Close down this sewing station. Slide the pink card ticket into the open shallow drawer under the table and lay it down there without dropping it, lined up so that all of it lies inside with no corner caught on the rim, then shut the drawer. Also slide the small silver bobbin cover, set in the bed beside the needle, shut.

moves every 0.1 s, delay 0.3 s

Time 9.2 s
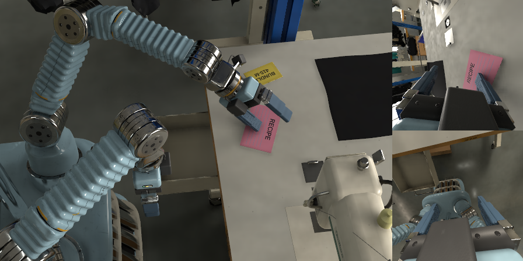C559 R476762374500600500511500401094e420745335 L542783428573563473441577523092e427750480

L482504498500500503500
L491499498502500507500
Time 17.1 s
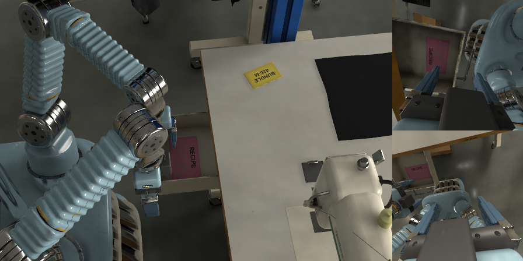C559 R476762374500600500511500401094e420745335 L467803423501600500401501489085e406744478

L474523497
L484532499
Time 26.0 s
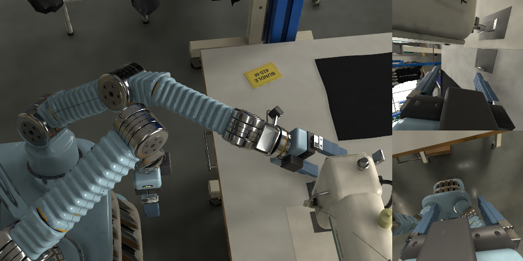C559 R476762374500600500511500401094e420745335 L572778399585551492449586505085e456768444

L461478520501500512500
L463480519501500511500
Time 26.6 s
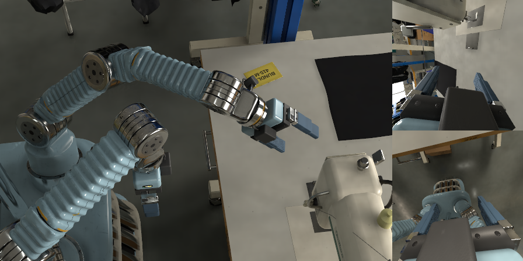C559 R476762374500600500511500401094e420745335 L553768409574567493433574507085e447759452

hold
hold
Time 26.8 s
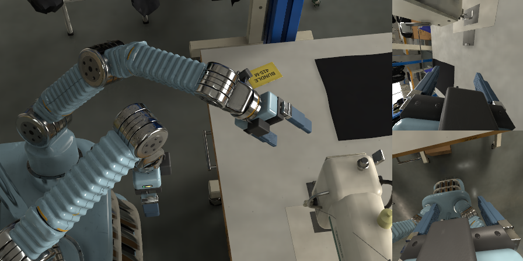C559 R476762374500600500511500401094e420745335 L551766410572569493431572507085e446758453

hold
hold
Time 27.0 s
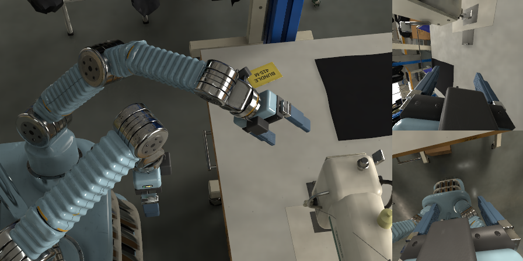C559 R476762374500600500511500401094e420745335 L551767410571570493431572507085e447758453

hold
hold
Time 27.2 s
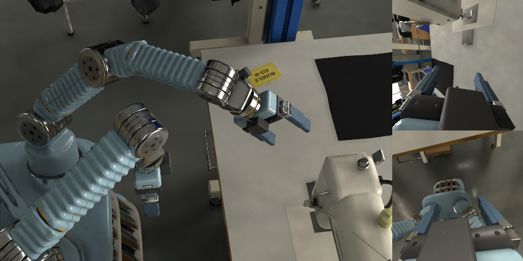C559 R476762374500600500511500401094e420745335 L551767410571570493431572507085e447758453

hold
hold
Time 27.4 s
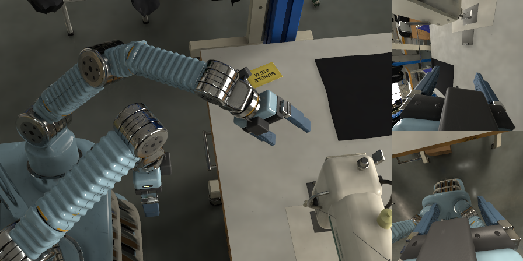C559 R476762374500600500511500401094e420745335 L551767410571570493431572507085e447758452

hold
hold
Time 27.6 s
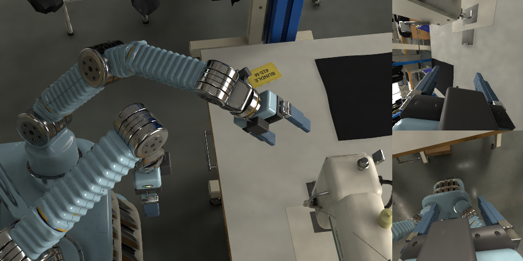C559 R476762374500600500511500401094e420745335 L551767410571570493431572507085e447758452

done
